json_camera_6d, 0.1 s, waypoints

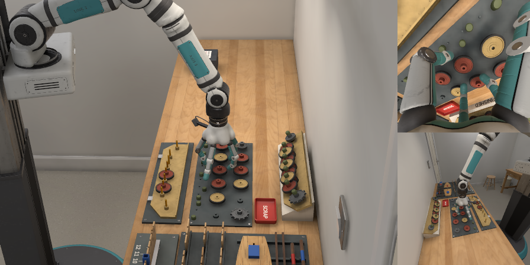R 68 96 2002, 4 85 52, 100 1 -9, 73, tips 0 -45 147, 113 -37 128, 26 36 146, -26 36 147, -111 -36 131. Base. Camera 1173, -4 -85 -52
{"arm": {"position": [0.068, 0.096, 2.002], "rotation": [0.082, -0.522, 0.849, 0.996, 0.013, -0.088], "gripper": 0.073, "thumb": [0.000, -0.045, 0.147], "index": [0.113, -0.037, 0.128], "middle": [0.026, 0.036, 0.146], "ring": [-0.026, 0.036, 0.147], "little": [-0.111, -0.036, 0.131]}, "base": [0.000, 0.000, 0.000]}

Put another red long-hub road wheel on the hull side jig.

{"arm": {"position": [0.069, 0.121, 2.017], "rotation": [0.088, -0.525, 0.846, 0.995, 0.016, -0.094], "gripper": 0.049, "thumb": [0.000, -0.032, 0.147], "index": [0.113, -0.037, 0.129], "middle": [0.018, 0.026, 0.147], "ring": [-0.019, 0.027, 0.147], "little": [-0.113, -0.037, 0.129]}, "base": [-0.001, 0.000, 0.000]}
